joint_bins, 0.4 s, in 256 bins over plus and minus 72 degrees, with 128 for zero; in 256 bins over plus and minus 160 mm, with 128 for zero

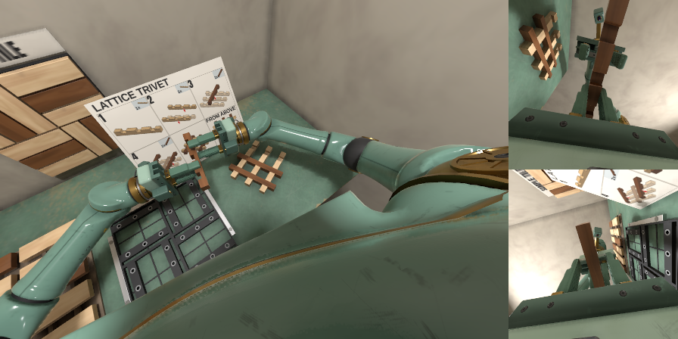R joints 39 33 -53 90 -58 55 -16, 450 -3 180, 0 100 -1, 0 -1 -100, 46. L joints 29 37 -49 103 -63 51 -12, 390 11 180, 0 -100 0, 0 0 100, 19. Torso joints 369. Base. Camera 116 -29 568, 45 -22 -86, -43 -90 0

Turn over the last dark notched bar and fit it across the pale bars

128 127 128 128 128 127 129 107 128 128 128 128 128 128 128 0 128 128 128 128
